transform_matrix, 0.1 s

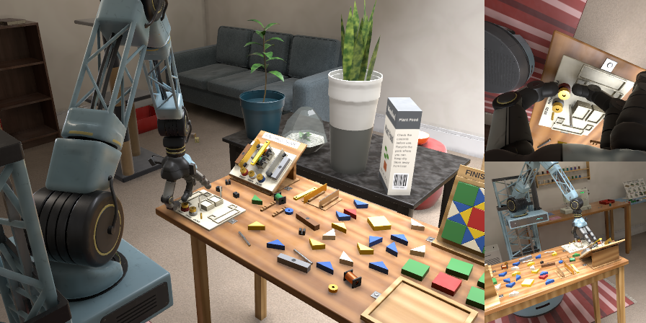R 542 347 27, 0 0 -100, 95 32 0, 22, tips 0 -24 158, 30 124 157, 0 21 160, -30 125 157. Base. Camera -212 -713 754, 64 65 -41, 71 -71 -2
matrix: -0.317 0.948 0.002 0.542 0.948 0.317 -0.003 0.347 -0.004 0.000 -1.000 0.027; gripper: 0.022; thumb: 0.000 -0.024 0.158; index: 0.030 0.124 0.157; middle: 0.000 0.021 0.160; ring: -0.030 0.125 0.157
base: 0.000 0.000 0.000

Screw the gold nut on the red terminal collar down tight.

matrix: -0.317 0.948 0.003 0.535 0.948 0.317 -0.002 0.333 -0.002 0.002 -1.000 0.028; thumb: 0.000 -0.024 0.157; middle: 0.000 0.022 0.160; ring: -0.030 0.124 0.157
